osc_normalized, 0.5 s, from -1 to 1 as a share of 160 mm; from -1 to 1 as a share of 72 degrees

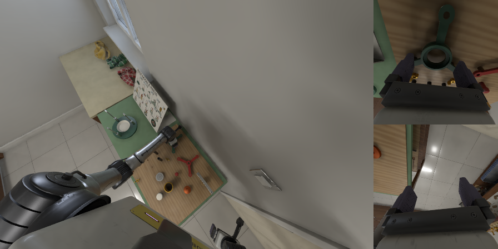R 51 -250 203, 0 0 -100, 0 -100 0, 94. L 368 232 62, -1 0 -100, -43 -90 0, 88. Base. Head 27 68. Camera 211 26 960, 33 17 -93, 46 -89 0

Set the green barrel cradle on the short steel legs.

[0.000, 0.000, 0.000, 0.000, 0.000, 0.000, -1.00, 0.023, -0.012, -0.089, 0.000, 0.000, 0.000, -0.87, 0.000, 0.000, 0.000, 0.000, 0.000]
